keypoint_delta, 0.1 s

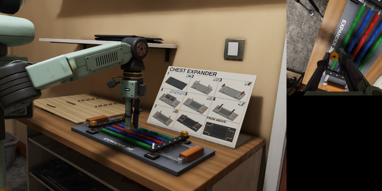R -31 254 835, -1 100 0, 31 0 95, 25. Base. Camera 354, 1 19 98, 100 -5 0

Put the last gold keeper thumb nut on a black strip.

R534499464510500508492501492 B500500500
